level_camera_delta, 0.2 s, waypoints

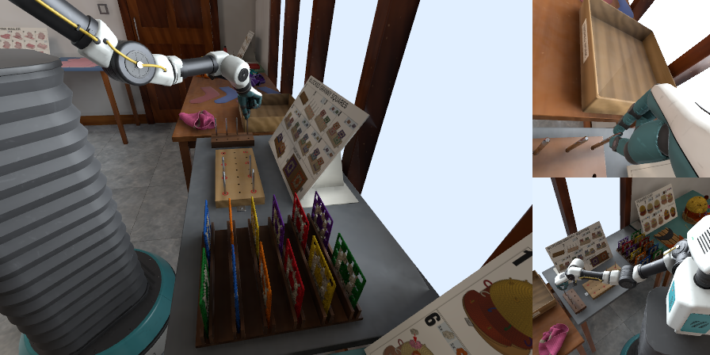R -66 345 959, 2 100 6, 35 -6 93, 0, tips 15 39 125, 16 56 125, 7 44 67, -9 41 59, -21 40 53. Base. Camera 445, 2 56 83, 100 -3 0

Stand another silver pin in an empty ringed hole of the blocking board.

R501465486500498500500t501508498i501493498m500501498r499501499l500500499 B500500500
